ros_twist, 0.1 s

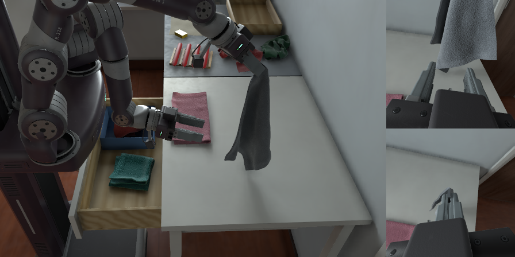R 581 -102 526, 69 3 -72, 29 -93 23, 3. L 445 -85 303, 97 -12 -21, -13 -99 0, 51. Base. Camera 377 -855 1015, 5 74 -67, 100 -4 2

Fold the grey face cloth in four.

right_twist: {linear: {x: -0.002, y: 0.003, z: 0.000}, angular: {x: 0.00, y: 0.00, z: 0.00}}
right_gripper: {position: 0.000}
left_twist: {linear: {x: 0.000, y: 0.000, z: 0.000}, angular: {x: 0.00, y: 0.00, z: 0.00}}
left_gripper: {position: 0.051}
cmd_vel: {linear: {x: 0.000, y: 0.000}, angular: {z: 0.00}}
